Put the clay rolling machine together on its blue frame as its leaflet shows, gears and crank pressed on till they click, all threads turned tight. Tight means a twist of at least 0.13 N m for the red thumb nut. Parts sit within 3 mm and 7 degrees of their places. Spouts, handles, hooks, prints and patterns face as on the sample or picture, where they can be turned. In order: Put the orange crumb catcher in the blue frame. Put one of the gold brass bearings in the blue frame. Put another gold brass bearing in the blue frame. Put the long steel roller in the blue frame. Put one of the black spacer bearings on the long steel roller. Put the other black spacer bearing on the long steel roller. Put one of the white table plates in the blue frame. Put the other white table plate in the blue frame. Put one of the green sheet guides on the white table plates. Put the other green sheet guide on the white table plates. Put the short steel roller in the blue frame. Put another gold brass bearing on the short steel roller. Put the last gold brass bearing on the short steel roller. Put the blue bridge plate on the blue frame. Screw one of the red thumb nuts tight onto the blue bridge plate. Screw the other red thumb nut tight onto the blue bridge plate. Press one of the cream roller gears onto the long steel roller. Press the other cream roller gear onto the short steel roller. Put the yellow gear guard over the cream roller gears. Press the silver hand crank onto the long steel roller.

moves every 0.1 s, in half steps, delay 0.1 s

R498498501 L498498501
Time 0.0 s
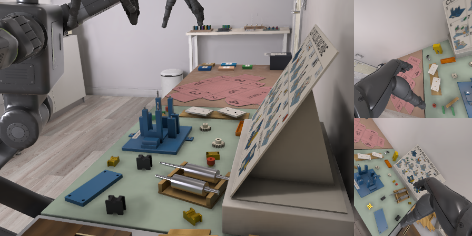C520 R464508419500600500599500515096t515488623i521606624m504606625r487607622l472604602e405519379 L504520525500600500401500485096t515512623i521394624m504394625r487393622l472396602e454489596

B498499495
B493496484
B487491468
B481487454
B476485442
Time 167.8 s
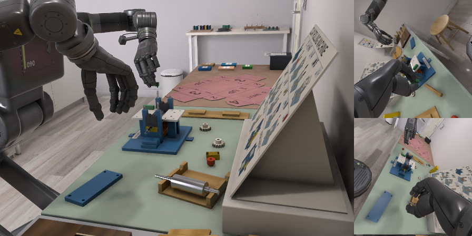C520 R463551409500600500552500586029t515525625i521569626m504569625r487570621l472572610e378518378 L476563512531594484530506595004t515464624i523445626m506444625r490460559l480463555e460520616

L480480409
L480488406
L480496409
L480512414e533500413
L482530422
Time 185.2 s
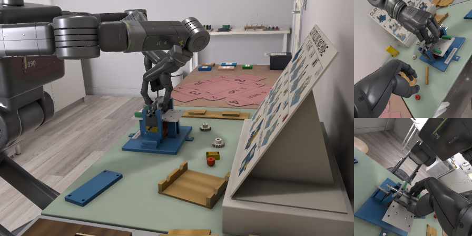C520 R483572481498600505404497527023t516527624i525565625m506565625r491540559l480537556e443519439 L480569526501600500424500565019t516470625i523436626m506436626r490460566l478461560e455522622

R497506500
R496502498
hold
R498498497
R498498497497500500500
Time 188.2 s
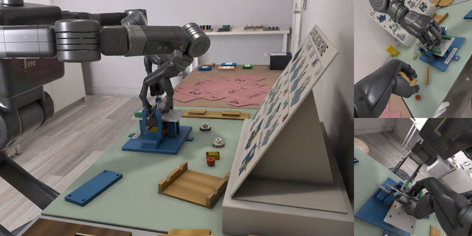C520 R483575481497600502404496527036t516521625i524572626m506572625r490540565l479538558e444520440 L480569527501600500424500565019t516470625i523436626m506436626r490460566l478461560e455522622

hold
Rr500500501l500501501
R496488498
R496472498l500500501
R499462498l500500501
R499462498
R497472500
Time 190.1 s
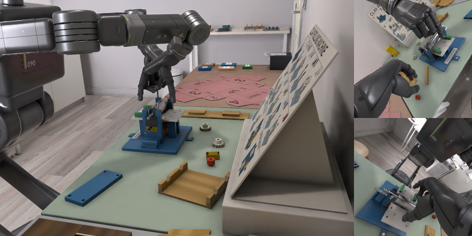C520 R483567481496600502404496527066t515492624i517603625m506544582r490540566l478539559e443515440 L480569527501600500424500565019t516470625i523436626m506436626r490460566l478461560e455521622

Rm501500493
Rt500499500m500499496
hold
hold
R497482500t500503501i499490502 L505488496500502500500
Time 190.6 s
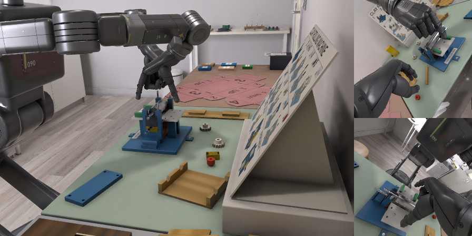C520 R483567481496600502404496527072t515488623i516606624m506543574r490540566l478539559e443515440 L480569527501600500424500565019t516470625i523436626m506436626r490460566l478461560e455521622

R498468497500502500500t500509502i499485502 L516480495500506500500
R504466492500512500500t500511501i500483501 L536484487500512500500
R509470488500524500500t500511500i500488500 L555494482500518500500
R512482483500532500500t500510500i500489500 L570500478500524500500
R514492482500536500500t500511500i500487500 L575502476500526500500e524498469
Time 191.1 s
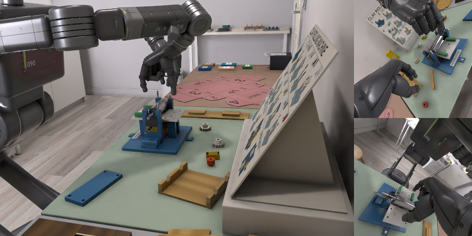C520 R485560479497600502409496542047t515502624i515585625m506543574r490540566l478539559e443513437 L492566523500600500434500575019t516470625i523436626m506436626r490460566l478461560e458521618

R514500482500538500500t500513500 L581502474500528500500
R512502483500536500500t500511500i500495500 L581504474502528499500
R511504481500538500500t500510500i500498500e489500470 L578506477500526497500
R514504482502538499500t500507499i501489498m500500499r500500499l501501499 L568504480499522498500
R514504482500536497500t500499500i500499500m500501500r500501500l501500500 L549500484499516498500
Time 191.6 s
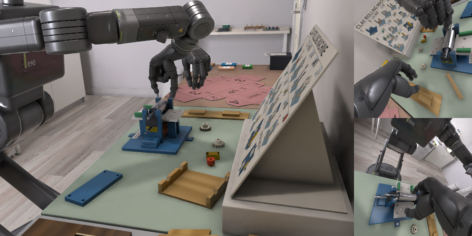C520 R489561474498600503430496571025t515518624i515573625m506543574r490540566l479539559e440513429 L514568517499600500454500589019t516470625i523436626m506436626r490460566l478461560e466522606

R512506483500536500500t500501500r500500501 L531500491500512497500
R512506483500538500500m500500501r500500501l500500501 L515500496
R512508483500538500500 L502498499500502500500
R512510480500536500500e485502471
R514510482500536500500e483500472
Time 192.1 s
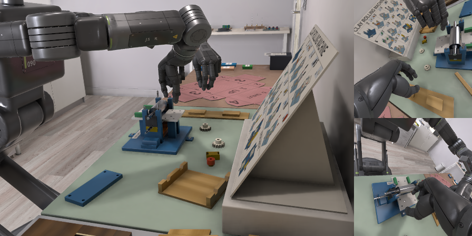C520 R493564470498600504459496591025t515518624i515574625m506543575r490540566l479539560e436515421 L519569516500600500459500591019t515470625i523436626m506436626r490460566l478461560e468523603

R514510482500538500500e482502471
R512510483502536499500
R512510483500536497500
R514508482499538498500
R514510482500538500500
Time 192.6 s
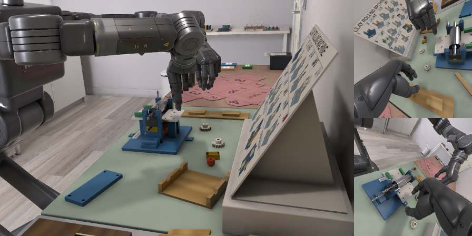C520 R498567465500600503494497600025t515518624i515574625m506543575r490540567l479539560e431515413 L519568516500600500459500591019t515470625i523436626m506436626r490460566l478461560e468523603

R513510484500536500500 L499498498
R512510483500536500500e484496480
R514508482502536499500e485492481
R514508482502536499500
R514508482500538500500
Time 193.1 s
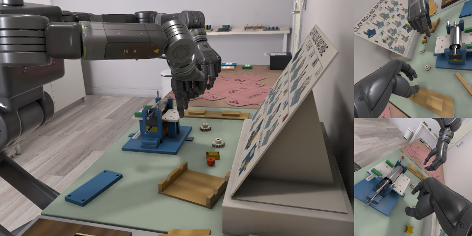C520 R502570460501600504528496596025t515518624i515574625m506543575r490540567l479539560e427515407 L519568516500600500459500591019t515470625i523436626m506436626r490460566l478461560e468523603

R513510484500538500500 L497498500
R513510484499536498500
R513510484499536498500
R514510482500538500500e493482495
R514508482500538500500
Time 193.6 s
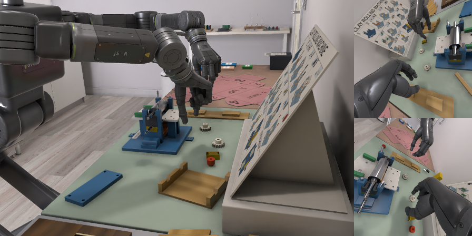C520 R507574456502600503560497580025t515518624i515574625m506543575r490540567l479539560e424512403 L519569516500600500459500591019t515470625i523436626m506436626r490460566l478461560e468523603

R515508483500538500500
R513510484500538500500
R513510484500536500500
R513508484499536498500e507466515
R513510484499538498500
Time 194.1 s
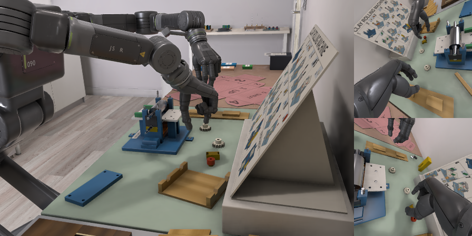C520 R511577451503600502584497554025t515518624i515574625m506543575r490540567l479539560e423505405 L519569516500600500459500591019t515470625i523436626m506436626r490460566l478461560e468523603

R513510484500538500500e509476518
R515510483500538500500e511494514
R515512483500538500500e510500513
R513512484500538500500e510508510
R513512484500538500500e511518507
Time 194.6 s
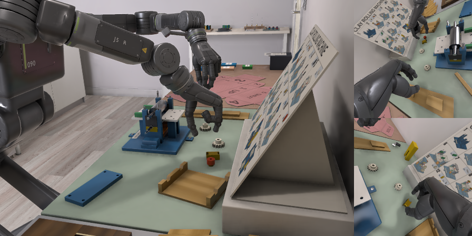C520 R516581447503600501598497522025t515518624i515574625m506543575r490540567l479539560e426502408 L519568516500600500459500591019t515470625i523436626m506436626r490460566l478461560e468523603

R513514484500536500500e510530503
R512514486500530500500e511530504
R507518489500524500500e511524507
R503510495
R499500498499504498500
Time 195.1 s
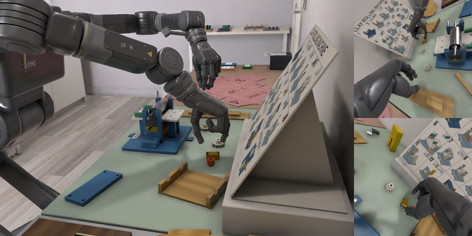C520 R519585444503600500600497497025t515518624i515574625m506543575r490540567l479539560e428508409 L519568516500600500459500591019t515470625i523436626m506436626r490460566l478461560e468523603

hold
R497498500500500500500
hold
hold
hold
hold
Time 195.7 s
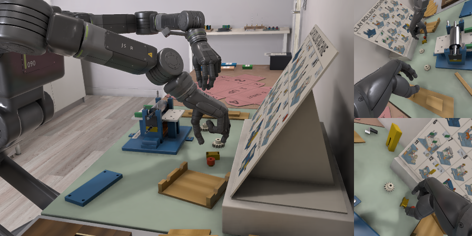C520 R519585444503600500600497497025t515518624i515574625m506543575r490540567l479539560e428508409 L519569516500600500459500591019t515470625i523436626m506436626r490460566l478461560e468524603

hold
R498498501
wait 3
R497512500
R497524500
R497532500
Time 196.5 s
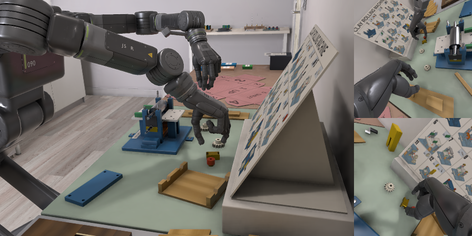C520 R519587444503600500600497497025t515518624i515574625m506543575r490540567l479539560e428509410 L519569516500600500459500591019t515470625i523436626m506436626r490460566l478461560e468524603

R499530498
R497528500
R497522500
R497512500
hold
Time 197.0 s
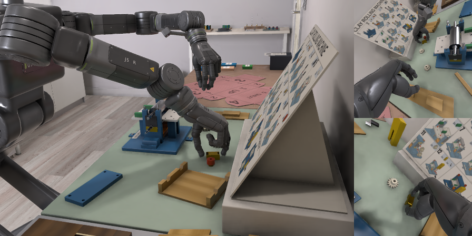C520 R519595444503600500600497497025t515518624i515574625m506543575r490540567l479539560e429514410 L519569516500600500459500591019t515470625i523436626m506436626r490460566l478461560e468524603

hold
Rt500504500i500497500
Rt500506500i500495500
hold
Rt500505500i500495500
Rt500504500i500495500
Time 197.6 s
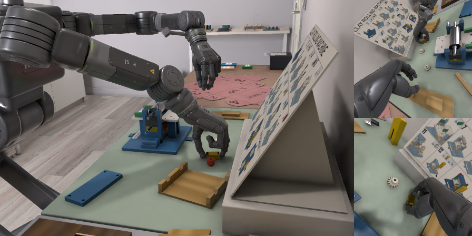C520 R519595444503600500600497497018t515524624i515570625m506543575r490540567l479539560e429514410 L519569516500600500459500591019t515470625i523436626m506436626r490460566l478461560e468524603

Rt500504500i500495500
Rt500504500i500495500
Rt500504500i500495500
Rt500505500i500499500
Rt500503499i500496499
Rt500510497i501489497m500500498r500500498l500500498
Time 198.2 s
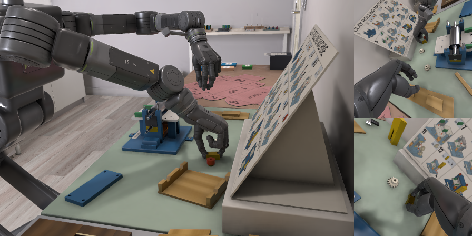C520 R519595444503600500600497497011t515529625i515566626m506543575r490540567l479539560e429514410 L519569516500600500459500591019t515470625i523436626m506436626r490460566l478461560e468524603

Rt501516495i503481494m500500497r500500497
Rt501519494i503480493m500500497l501500497
Rt502519494m500500497r500500497
Rm500500497r500500497l501501497
Rm500500497r500500497
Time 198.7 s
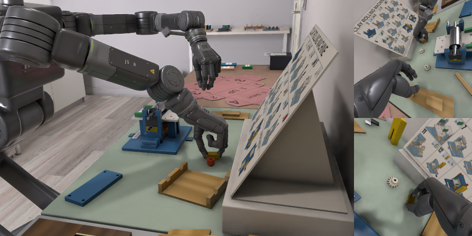C520 R519595444503600500600497497009t515529624i515563625m506544570r490540562l479539556e429514410 L519569516500600500459500591019t515470625i523436626m506436626r490460566l478461560e468524603

Rm500500497r500500497l500500498
Rm500500497l501498500
hold
hold
Rl501499501
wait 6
R497492500
R497482500e500484503
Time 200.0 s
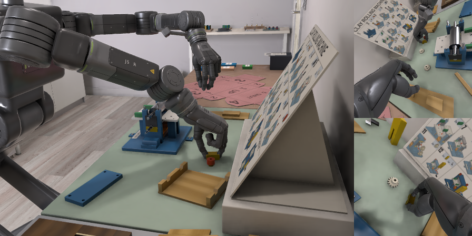C520 R519595444503600500600497497009t515529624i515563625m506544566r490540560l480537556e429514410 L519569516500600500459500591019t515470625i523436626m506436626r490460566l478461560e468524603

R497470500
R496462501
R483454498500504500500
R467456493500510500500
R441480490500520500500
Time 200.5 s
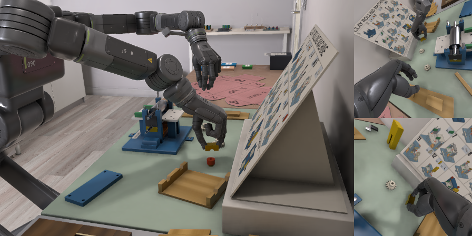C520 R517586443503600500600497495009t515529624i515563625m506544566r490540560l480537556e426507407 L519569516500600500459500591019t515470625i523436626m506436626r490460566l478461560e468523603

R423506487500526500500
R425522488501526502500e473498473
R439528490501522502500e484504482
R454530493498514501500
R469528496498508501500
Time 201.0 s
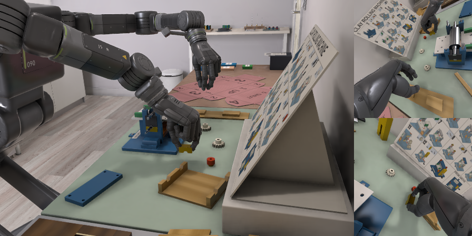C520 R499590440503600499596497474009t515529624i515563625m506544566r490540560l480537556e420507400 L519569516500600500459500591019t515470625i523436626m506436626r490460566l478461560e468524603

R486522498500504500500
R494520499
R497510500
hold
hold
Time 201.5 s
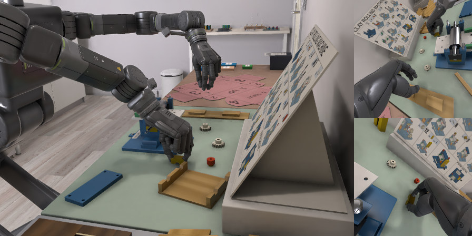C520 R497595440503600499596497472009t515529624i515563625m506544566r490540560l480537556e420509400 L519569516500600500459500591019t515470625i523436626m506436626r490460566l478461560e468524603

Rt501510497i502490497
Rt500501500i500499500
Rt500499500i500501500
Rt500499500i500502500
Rt500498500i500502500
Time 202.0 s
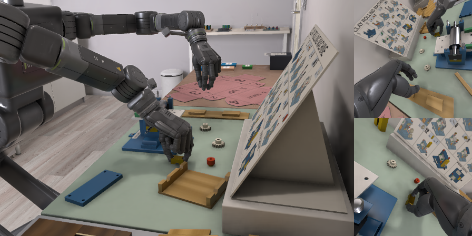C520 R496595440503600499596497472012t515527625i515566626m506544566r490540560l480537556e420509400 L519569516500600500459500591019t515470625i523436626m506436626r490460566l478461560e468524603

Rt500498500i500502500
Rt500492500i500507500m500500502r500500502l500500501
Rm500501504
Rt500496500l500500501
Rm500500505r500500502l500500501
Rm500499504r500500502
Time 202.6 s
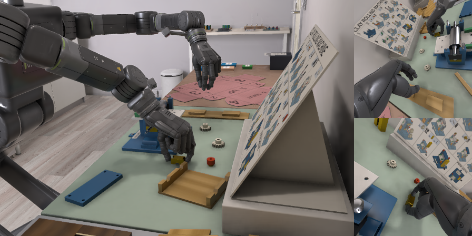C520 R497595440503600499596497472023t515520625i515573626m506544570r490540562l479537557e420509400 L519569516500600500459500591019t515470625i523436626m506436626r490460566l478461560e468524603

Rr500500502l500501501
Rr500500502
Rm500500501l500501501
Rr500500502
Rl500501501
R497498500500502500500
Rl500500501
Rl500500501
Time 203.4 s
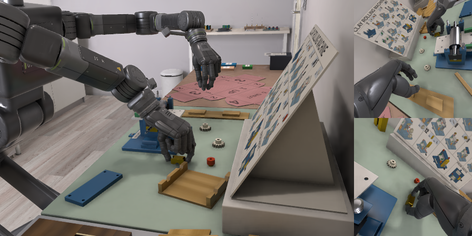C520 R496595440503600499596497471022t515521625i515573626m506543574r491540566l479539559e420509400 L519569516500600500459500591019t515470625i523436626m506436626r490460566l478461560e468524603

R500490500
R500476500
R497466500
R497462500
R497472500e497478502
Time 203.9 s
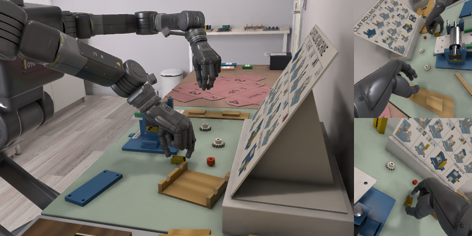C520 R496590440503600499596497471022t515521625i515573626m506543574r491540566l479539560e418506399 L519569516500600500459500591019t515470625i523436626m506436626r490460566l478461560e468524603

R498484501e500486503
R498496501
hold
hold
hold
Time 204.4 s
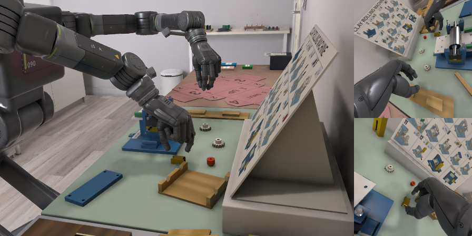C520 R496588440503600499596497471022t515521625i515573626m506543574r491540566l479539560e418505400 L519569516500600500459500591019t515470625i523436626m506436626r490460566l478461560e468524603

hold
Rt500497501i500505501m500500505
Rt500487502i502515502m499504521
Rt500476500i505525500m498526542
Rt500472498i507526498m499549544
Rt500479497i507518497m501557528
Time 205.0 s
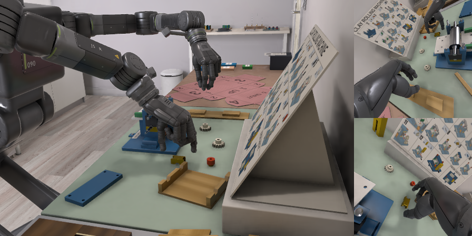C520 R496588440503600499596497471067t515499625i520597626m504565616r491540566l479539560e418505399 L519569516500600500459500591019t515470625i523436626m506436626r490460566l478461560e468524603

Ri504509498m502537509
Rm501520500
hold
R498496501500498500500t500502501i500498501m500496500 L497496500
R498488501500492500500t500508501i500492501m500488500 L490488503500498500500
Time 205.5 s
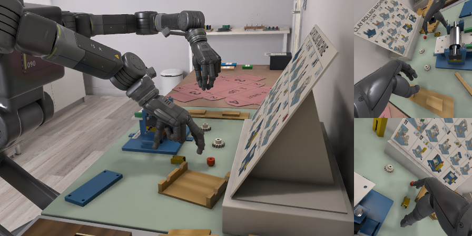C520 R496588440503600499596497471096t515488623i524606624m506605625r491540566l479539560e418505400 L519568516500600500459500591019t515470625i523436626m506436626r490460566l478461560e468524603

R499480498500486500500t500513501i500489501m500488500 L479482506500494500500
R497480500500476500500t500513501i500490500m500488500 L460484511499486498500e485484527
R497486500502466499500m500488500e478504482 L441492516500480500500e477484541
R499490498502462499500i500493499m500488500e477516477 L428498521500478500500e473490544
R496496498500462500500t500502498i500489500m500488500 L420504522500476500500e472496542
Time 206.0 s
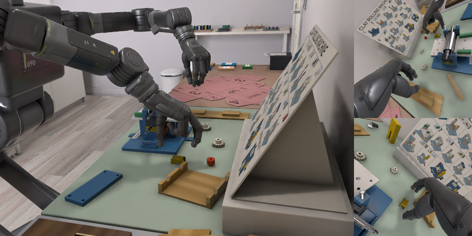C520 R496584440503600500600497496069t515504625i524591626m506584625r491540566l479539560e413504396 L507566519500600500447500585019t515470625i523436626m506436626r490460566l478461560e463520612

R499496498500462500500t500507499i500489500m500488500 L415506524500472500500
R500494500500464497500t500510500i500489500m500494500 L412504524500472500500
R498494501502464499500t500511500i500488500m500495500e489514489 L416506523501474502500
R499496498500462500500t500511500i500495500m500497500 L429504520501476502500
R499498498500462500500t500510500i500495500 L447504514501482502500
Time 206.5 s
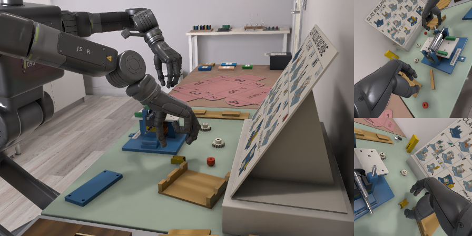C520 R496583440503600502595497531042t515516625i524573626m506572625r491540566l479539560e410506393 L485568525501600500428500569019t515470625i523436626m506436626r490460566l478461560e456521621

R499496498500462497500t500503499i500497499m500497499 L465502510500490500500
R497496500500462497500t501500500i500497500m501500500 L481500505500496500500
R497498500500462500500t500501500i500499500
R498498501500462500500t501508499i500497500m500497500r500501499l500500499
R498498501500462500500t500502500i501500500m500500501r500501500l501500500
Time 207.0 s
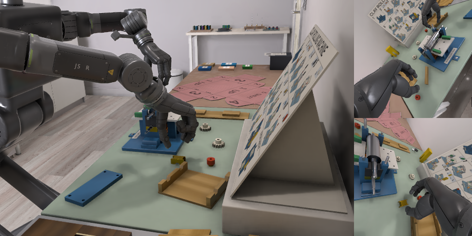C520 R497583440503600503579496561034t515522624i524571625m507571625r491540566l479539560e409514391 L480569526501600500424500566019t515470625i523436626m506436626r490460566l478461560e455521622

R497498500499460498500t500501500i500501500
R497498500499460498500m500502500
R497498500500462500500
R498498501500464500500
R500500500500464500500
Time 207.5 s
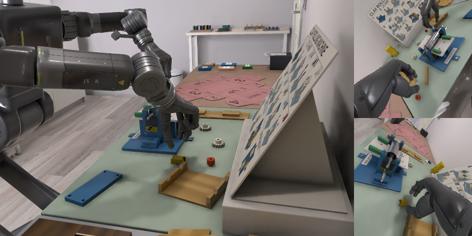C520 R496583440502600504552496585033t515523624i524571625m506571625r491541566l479539560e413522393 L480568526500600500425500566019t515470625i523436626m506436626r490460566l478461560e455521622

R500502500500464500500e527512522
R498506501500468500500
R497508500500476497500
R497506500499488498500
R499500498500496500500
